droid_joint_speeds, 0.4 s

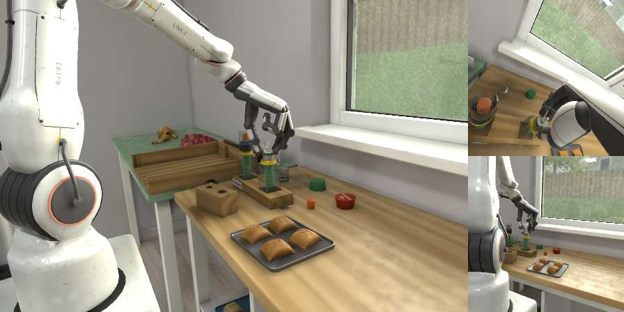R joints -32 5 110 -54 56 60, 580 221 981, 0 1 -100, 94 -35 -1, 23, tips 21 44 177, 33 90 178, 9 88 177, -14 61 79, -31 60 72. Torso joints 440. Base. Camera 128 -556 1192, 39 88 -25, 90 -42 -7

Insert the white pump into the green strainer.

[0.00, 0.02, 0.03, -0.02, -0.04, 0.06, 0.94, 0.000, 0.000, 0.000, 0.000, 0.000, 0.000, 0.000, 0.000, 0.000, 0.000, 0.000, 0.000, 0.000, 0.000, 0.000, 0.000, 0.000, 0.000, 0.000]
